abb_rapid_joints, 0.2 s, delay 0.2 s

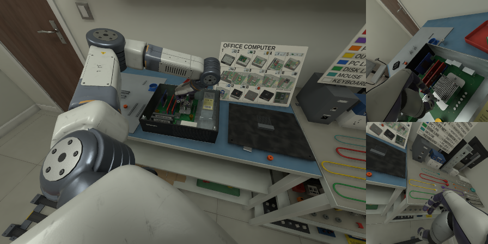R joints 121 78 -103 139 75 -79 63, 423 -268 186, 0 0 -100, 100 0 0, 37, tips 15 20 124, 24 73 125, 6 73 125, -10 40 66, -22 39 60. L joints 109 60 -118 109 77 -109 149, 467 405 85, 0 0 -100, 25 -97 0, 5, tips 15 -33 124, 15 -61 126, 7 -45 63, -10 -42 56, -22 -42 51. Torso joints 598. Base. Head 45 48. Camera 106 56 507, 47 48 -74, 71 -70 0
T_ROB_R: MoveAbsJ [120.9,77.7,-103.2,139.0,74.6,-78.7,63.0], vmax, fine, tool0;
T_ROB_R: g_MoveTo 37.4;
T_ROB_R: Set_thumb [14.5,20.4,124.0];
T_ROB_R: Set_index [23.9,72.6,125.2];
T_ROB_R: Set_middle [6.4,72.9,125.1];
T_ROB_R: Set_ring [-9.9,40.0,66.0];
T_ROB_R: Set_little [-21.6,39.0,59.6];
T_ROB_L: MoveAbsJ [109.5,60.0,-117.8,109.1,77.5,-109.2,149.4], vmax, fine, tool0;
T_ROB_L: g_MoveTo 5.1;
T_ROB_L: Set_thumb [14.9,-33.0,124.1];
T_ROB_L: Set_index [15.4,-61.2,125.5];
T_ROB_L: Set_middle [6.8,-45.1,62.8];
T_ROB_L: Set_ring [-10.4,-42.0,56.2];
T_ROB_L: Set_little [-22.2,-41.7,50.7];
Set_torso [597.6];
Set_base [0.0,0.0,0.0];
Set_head [45.2,48.0];

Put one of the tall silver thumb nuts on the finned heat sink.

T_ROB_R: Set_thumb [14.6,20.3,124.0];
T_ROB_R: Set_index [23.7,72.8,125.0];
T_ROB_R: Set_middle [6.4,73.1,125.2];
T_ROB_R: Set_ring [-10.0,40.2,65.5];
T_ROB_R: Set_little [-21.3,39.1,59.3];
T_ROB_L: MoveAbsJ [108.0,59.9,-118.1,108.8,76.6,-108.0,149.9], vmax, fine, tool0;
T_ROB_L: g_MoveTo 0.0;
T_ROB_L: Set_thumb [15.9,-46.1,119.9];
T_ROB_L: Set_index [17.4,-47.6,121.2];
T_ROB_L: Set_middle [6.8,-45.1,62.7];
T_ROB_L: Set_ring [-10.6,-42.1,56.1];
T_ROB_L: Set_little [-21.6,-41.9,51.3];
Set_base [-0.2,0.1,0.0];
Set_head [45.1,48.0];
